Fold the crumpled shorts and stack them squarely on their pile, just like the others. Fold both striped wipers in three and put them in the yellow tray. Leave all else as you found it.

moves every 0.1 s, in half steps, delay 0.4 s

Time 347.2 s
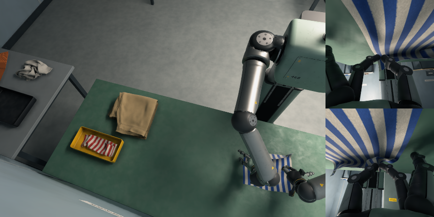C561 R596808328527576558405511530000t500488646i523577645m500505648r477588641e558703342 L637808313517576562409489539000t500511645i523398629m500494647r477398630e673703300

Lt500497498i500506505m500506497r500506505
Lt500500499m500503498r500504503
L501500509495498499500t500505499i500499500m500496499r500499500
L500500512489498497500t500511500i500496496m500487500r500495496
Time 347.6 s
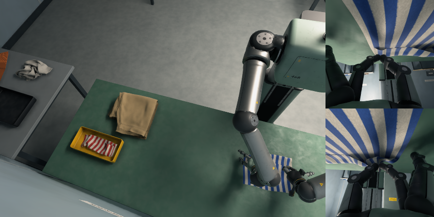C561 R596808329527576559405511530000t500488646i523577645m500505648r477588641e559703342 L637808313517577562409489539000t500508645i523398630m500496647r477399630e673703300

L500502516484496496500t500514500i500494495m500483500r500493494
L498504520479494496500i500496496
L496504521477492497500
L497502518476492498500
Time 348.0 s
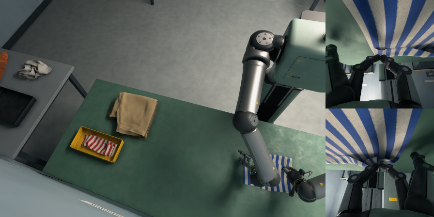C561 R596808329527576559405511530000t500488646i523577645m500505648r477588641e559703342 L637808314517577561408490539000t500510644i523403634m500495646r477404635e674703299

L500504519476494503500
L502504518480494505500t500500501m500501500
L501504513485496507500m500501500
L499502510490498503500
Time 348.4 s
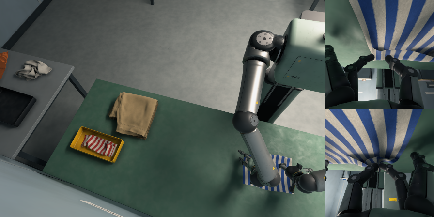C561 R596808329527576559405511530000t500488646i523577645m500505648r477588641e559703342 L637810317517585550407498536026t500523644i523399630m500479647r477398629e681702298

hold
R499500503 L499498503498500501500
hold
hold
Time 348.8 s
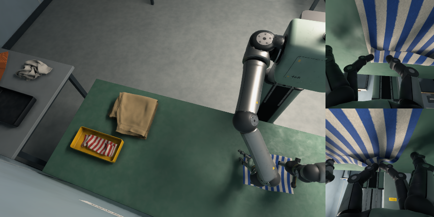C561 R596808329527576559405511530000t500488646i523577645m500505648r477588641e559703342 L637811320513592537405500532028t500524645i523398629m500479646r477397629e688701297

L501504502
L501508502
L501508502
L501506502
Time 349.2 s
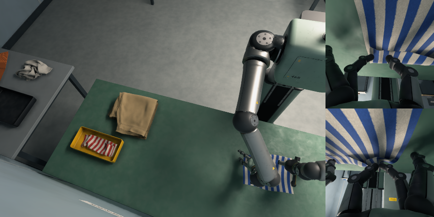C561 R596808328527576559405511530000t500488646i523577645m500505648r477588641e559703342 L637811320512593535405500532027t500523645i523398629m500479646r477397629e688701297

L501504502
hold
hold
Lt500497499m500501500
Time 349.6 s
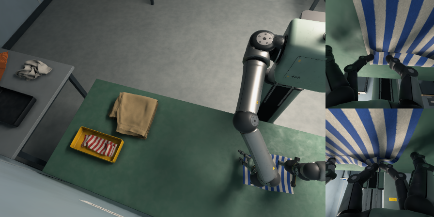C561 R596808328527576559405511530000t500488646i523577645m500505648r477588641e559703342 L637812320512593535405500532027t500523645i523398629m500479646r477397629e688702297

Lt500494499m500505500
Lt500494500
Lt500495500m500505500
Lt500495500m500505500
Lt500495500m500505500
Lt500495500m500505500
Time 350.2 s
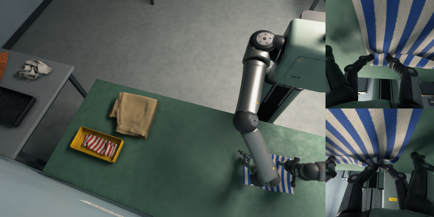C561 R596808328527576559405511530000t500488646i523577645m500505648r477588641e559703342 L637813320512593535405500532024t500521645i523398629m500480647r477397629e688702297

Lt500495500m500505500
Lt500495500m500505500
Lt500495500m500505500
Lt500495500m500505500
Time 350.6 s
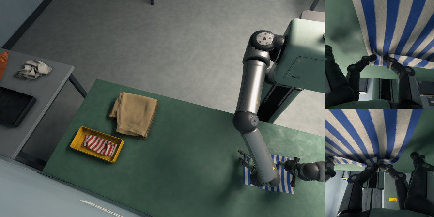C561 R596808328527576559405511530000t500488646i523577645m500505648r477588641e559703342 L637813320512593535405500532012t500516645i523398629m500486647r477397629e688702297

Lt500495500m500506500
Lt500494499m500507499
Lt500498499m500505499
Lt500487494i500502502m500519491r500502502
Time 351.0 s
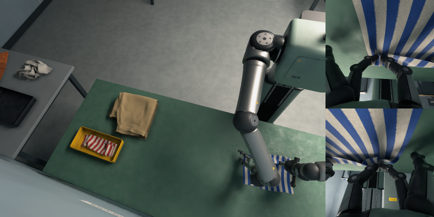C561 R596808328527576559405511530000t500488646i523577645m500505648r477588641e559703342 L637813320512593535405500532002t500511645i523398629m500491647r477397629e688702297

Lt500477487i500504504m500533479r500506505
Lt500469481i500506505m500542468
Li500506505r500506505
Li500506505r500506505
Li500507505r500507505
Li500507505r500507505
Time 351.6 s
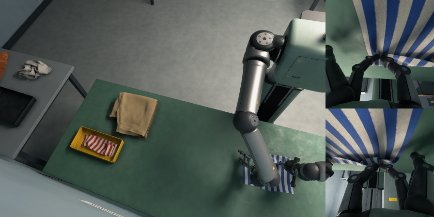C561 R596808328527576559405511530000t500488646i523577645m500505648r477588641e559703342 L637813320512593535405500532000t500510646i523399631m500493648r477399631e688702297

Li500506504r500507504
Li500506504r500507504
Lr500506504
Lr500506503
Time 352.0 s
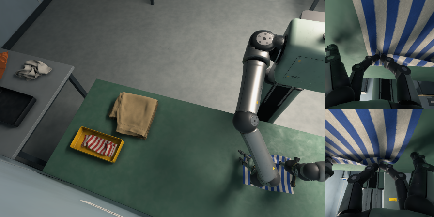C561 R596808328527576559405511530000t500488646i523577645m500505648r477588641e559703342 L637813320512593535405500532000t500510646i523406637m500493647r477407637e688702297

hold
Lr500502501
Lr500503501
hold
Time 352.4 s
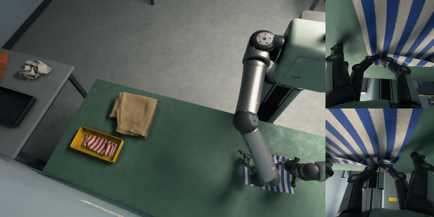C561 R596808328527576559405511530000t500488646i523577645m500505648r477588641e559703342 L637813320512593535405500532000t500510646i523414642m500493647r477415642e688702297

hold
L500494504494498501500
L500488504488498503500r500501500
L502482503483498506500m500541469
L501478502478498506500
L501478502475496508500
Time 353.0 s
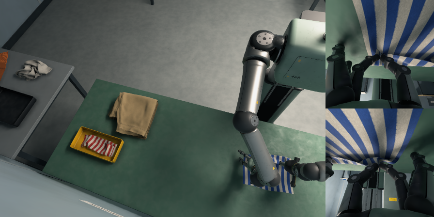C561 R596808328527576559405511530000t500488646i523577645m500505648r477588641e559703342 L637813320512593535405500531000t500510646i523415642m500493647r477422645e688702297

L502478503473496509500
L503476501472496508500
L502476499474496507500
L501476497472496508500
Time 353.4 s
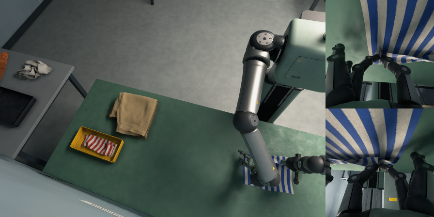C561 R596808328527576559405511530000t500488646i523577645m500505648r477588641e559703342 L637809320507597522405500530000t500510646i523415642m500493647r477423645e692699296

L499478494474496507500
L497488490
L496498486497496499500
L496508482510496497500
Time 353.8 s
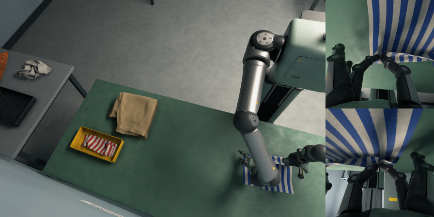C561 R596808328527576559405511530000t500488646i523577645m500505648r477588641e559703342 L637805319500600502404500527000t500510646i523415642m500493647r477423645e696696295

L494516483522498494500
L496520486529498494500
L497520490527498495500
L499518494525500494500
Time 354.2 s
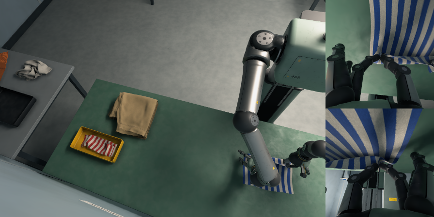C561 R596808329527576559405511530000t500488646i523577645m500505648r477588641e559703342 L636803316499600493403500524000t500510646i523415642m500493647r477423645e695694295

L498516497521500496500
L499512498517500497500
L498508501512500497500
L498504501
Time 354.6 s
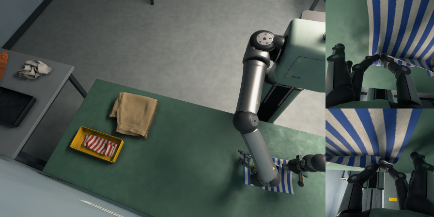C561 R596808328527576559405511530000t500488646i523577645m500505648r477588641e559703342 L636807313503599513403500523000t500510646i523415642m500493647r477423645e695697295

hold
L501500502500500500500
hold
Lt500471482m500541470r500499500
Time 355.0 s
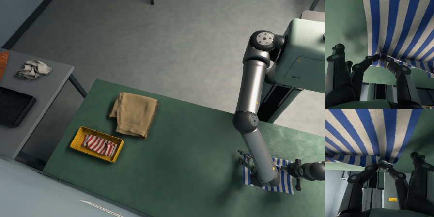C561 R596808328527576559405511530000t500488646i523577645m500505648r477588641e559703342 L635810313506597525403500523000t500510646i523415642m500493647r477423645e693699296

R498498501502500499500 L501498502t500480488i500495497m500530480r500493497
R496498498505500497500 L503498501t500499496i500491494m500505494r500486493
R493498497510500497500 L504500500t500513499i500485489m500486499r500483490
R493496493510500497500 L504500500t500516500m500483500r500487491
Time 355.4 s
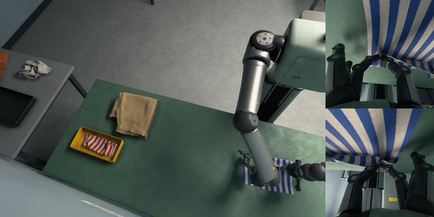C561 R596808328527576559405511530000t500488646i523577645m500505648r477588641e559703342 L635810312506597525403500523000t500510646i523415642m500493647r477423645e693700296

R495496491510500497500 L504500500t500517500m500482501r500487490
R496496493508500498500 L504500500t500508500m500492500
R499496498503500498500 Li500497497m500498500
L501500502t500499500
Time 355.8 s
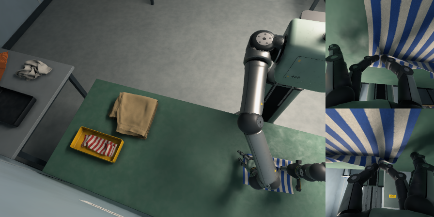C561 R594808327528573563405511530000t500488646i523577645m500505648r477588641e564704341 L636811312506597525403500523009t500514644i523405635m500488645r477408637e693700296

hold
Li500496496
L501498502i500496496
Li500497498
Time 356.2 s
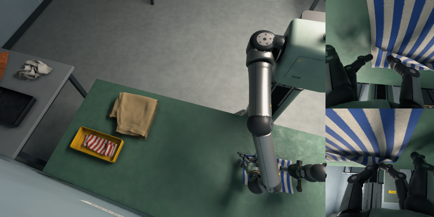C561 R594808325530569566406511531000t500488646i523577645m500505648r477588641e573707340 L637811312506597525403500523032t500526645i523400631m500476646r477398629e694700296

hold
R499498503 Li500497497
Rt500513493i500503499m500480489r500502499 Li500498498
R498496504t500503497i500513494m500494495r500507495 L500496500i500499499
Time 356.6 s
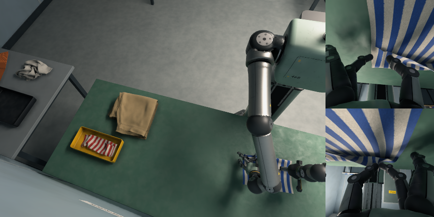C561 R594808325530569566406512531000t500488646i523577645m500505648r477588641e573707340 L637811312506597525403500523030t500525645i523400632m500477646r477398629e694700296

Rt500491498i500517490m500512498r500507494
R498496504t500487499i500519487m500518499r500512490 L500496500
R499496505t500486500m500519500 L500498500
Rt500492501i500509494m500511501 L499496498
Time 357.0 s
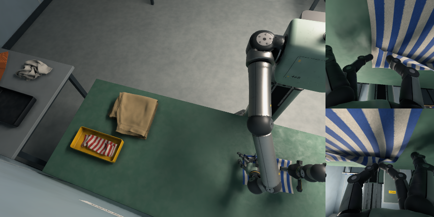C561 R594808325530569566405511531000t500488646i523579645m500505648r477589640e574707340 L637811312506597525403500523030t500525645i523397629m500477646r477398629e694700296

Rm500504500
Ri500503498
hold
hold
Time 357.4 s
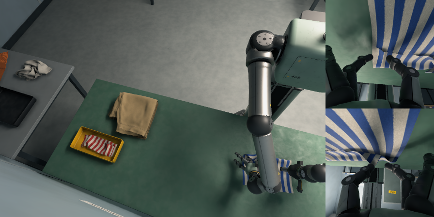C561 R593807325530569566406511531027t500477645i523599632m500522646r477600631e573706340 L637810311506597525403500523030t500525645i523397629m500477646r477398629e694700296

hold
hold
R500498507
hold
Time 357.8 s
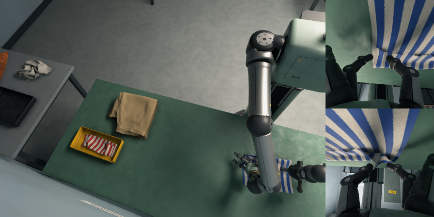C561 R593807325530569566406511531031t500475645i523603629m500523646r477602630e573706340 L637810311506597525403500523030t500525645i523397629m500477646r477398629e694699296

hold
hold
R495492491494500501500e490486499 L498494492
R489488478488500503500e479474496 L496490482
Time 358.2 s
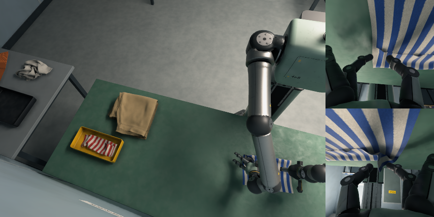C561 R593807326530569566406512531031t500475645i523603629m500523646r477602630e573706340 L637810311506597525403500523030t500525645i523397629m500477646r477398629e694699296

R485486467481502507500e471474499 L491488470
R484486463477502509500 L488488465
R484488458477502512500 L488490461502496499500
R486494457476504515500 L488494458506492499500
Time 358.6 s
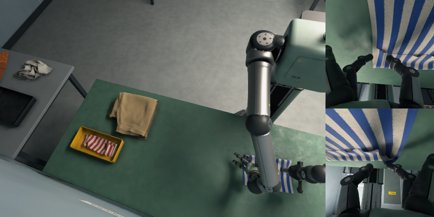C561 R593806324529571564405512530031t500475645i523603629m500523646r477602630e571705339 L636810309506597525403500523030t500525645i523397629m500477646r477398629e694699296

R487496459475508517500 L490496457509490499500
R489498460476508519500 L489498460511488498500
R493502465479508515500 L490498464511488498500
R495504473482506513500 L493498469508490498500
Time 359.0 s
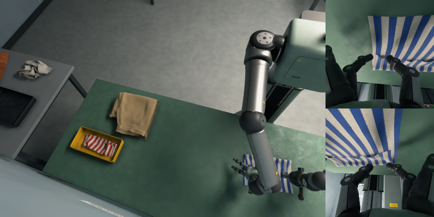C561 R589805314524583551405509530031t500475645i523603629m500523646r477602629e564699340 L634808301506596527402500521030t500525645i523397629m500477646r477398629e691697296

R497502480486506511500 L495498477504492500500
R502502487489504509500 L496498486503494501500
R500502496493502504500 L499498494
R501500502
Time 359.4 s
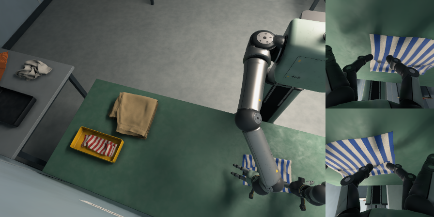C561 R587805305516592535406503535031t500475645i523603629m500523646r477602629e559695341 L632808292504594535401500512030t500525645i523397629m500477646r477398629e685699296

hold
hold
hold
hold
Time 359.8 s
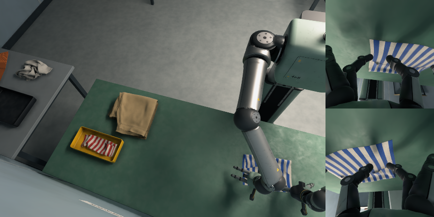C561 R587806302512595529407500537031t500475645i523603629m500523646r477602629e558695341 L631807289503593537400500509030t500525645i523397629m500477646r477398629e682699297

R499498503
hold
R499500503
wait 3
R499498505 L499498503502500499500 B500499501
R497498507498502501500 L499498503502502499500 B501498504
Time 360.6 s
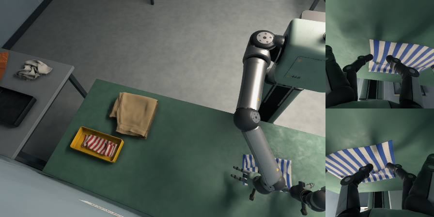C561 R586806302512595529407501537031t500475645i523603629m500523646r477602629e558695341 L631808289503593537400500509030t500525645i523397629m500477646r477398629e682699297

R496498509 L496498505500504500500 B502496507
R496498512500504500500 L494498506500506500500 B503494511
R496498516500506500500 L493498507500506500500 B503491514
R493498519500508500500 L490498506499506498500 B504490517
R492498521500508500500 L489498509499508498500 B505489519
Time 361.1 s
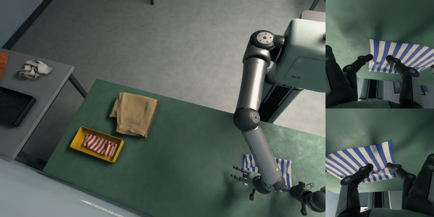C561 R586806302512595528407500537031t500475645i523603629m500523646r477602629e557695341 L631808289503593538400500509030t500525645i523397629m500477646r477398629e681700298

R492498521500508500500 L489498509500508500500 B505488521
R494498520502508499500 L490498506500508500500 B505487521
R494498520500508500500 L490498506498508501500 B505488521
R495500522500508500500 L489498509498508501500 B505488521
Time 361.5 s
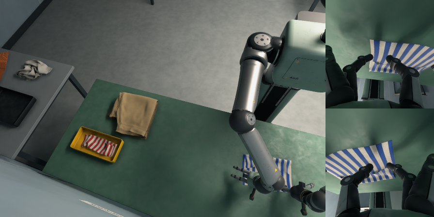C561 R586806302512595528407500537031t500475645i523603629m500523646r477602629e552694339 L631808289504593538400500509030t500525645i523397629m500477646r477398629e679699299

R494498520500508500500 L491498508500508500500 B505489519
R494498518500506500500 L493498507500508500500 B504490517
R495498515500506500500 L493498507500506500500 B504492515
R498498513 L497498507500504500500 B503493512
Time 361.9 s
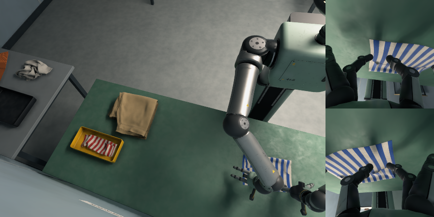C561 R586806302511595528407500537031t500475645i523603629m500523646r477602629e546694334 L631808289504593537400500509030t500525645i523397629m500477646r477398629e677699302

R500498507500504500500 L499498503 B502495508
R501498506
L500498504
hold
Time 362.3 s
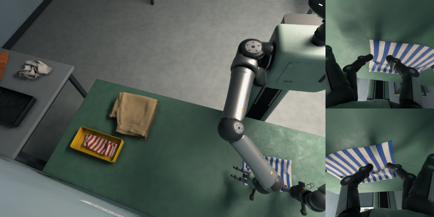C561 R586806302512595529407500537031t500475645i523603629m500523646r477602629e541694330 L631808289504593537400500509030t500525645i523397629m500477646r477398629e676699303

hold
hold
hold
R499502498502498499500t500499500 L500500500t500501500
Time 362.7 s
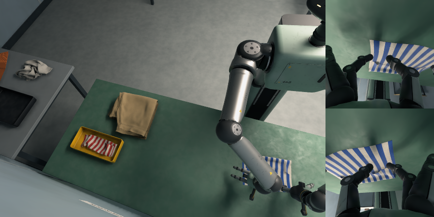C561 R586806302512595529407500537031t500475645i523603629m500523646r477602629e539694329 L631808289503593537400500509030t500525645i523397629m500477646r477398629e676699304

R496504493502494499500 L500502500500498500500
R491510489504490500500 L499506498500496500500
R488512484506488499500 L498510497500496500500
R489514481506488499500 L498510497500496500500
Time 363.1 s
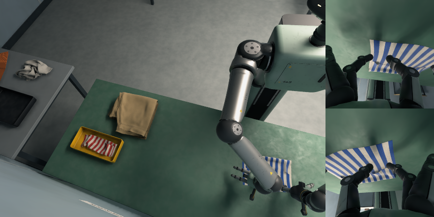C561 R587806302512595529407500537031t500475645i523603629m500523646r477602629e539694329 L631808289503593537400500509030t500525645i523397629m500477646r477398629e676699304

R490512483504488500500 L500508496500496500500
R493508488504490500500 L499506498
R496504493502492499500 L500504500498498501500
R499502498
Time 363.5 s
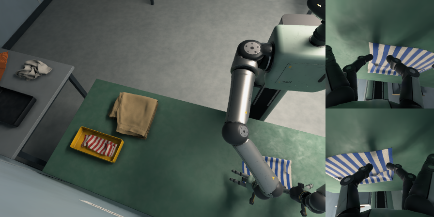C561 R584809298511594533405500530031t500474645i523603629m500523646r477602629e545696328 L630810288503593538400500506031t500525645i523397629m500477646r477398629e674700304

hold
R499498503 L499498503
hold
hold
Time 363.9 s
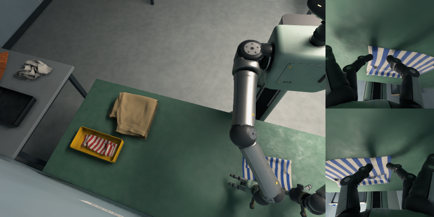C561 R583811296509593536403500523032t500474645i523603629m500523646r477602629e552698326 L630811287502593537400500504031t500525645i523397629m500477646r477398629e673702305

R499502503 L500502504
R499506503 L501506506
R500510504 L501510506
R500512504 L502512503
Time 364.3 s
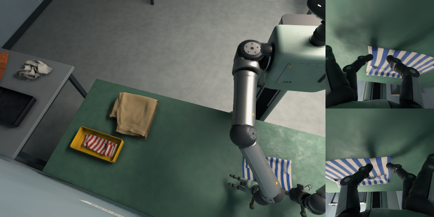C561 R583811296509593536403500523032t500474645i523603629m500523646r477602629e552698326 L630811287501593537400500504031t500525645i523397629m500477646r477398629e673702305

R500510504 L500510504
R499506503 L501506506
R499504503
Lt500501501m500499501
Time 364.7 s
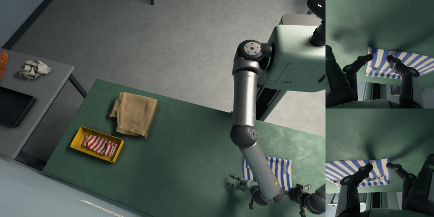C561 R583813296509593536403500523032t500474645i523603629m500523646r477602629e553699326 L630813287501593537400500504031t500525645i523397629m500477646r477398629e673703305

L503504505502500499500
Lt500501501
L501506506
Rt500501500m500499500 Lt500499500m500501500
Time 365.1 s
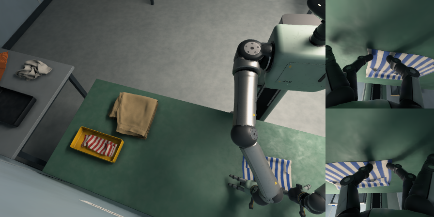C561 R583814296509593536403501523031t500475645i523603629m500523646r477602629e554700326 L630814287501593537400499504031t500525644i523397629m500477646r477398629e672704305

R501502502t500505500m500496500 L500506504t500496500m500505500
R503502501 L499506505
R503502501m500496500 L497506507t500496500
R501502502t500504500m500496500 L499506505t500496500m500505500
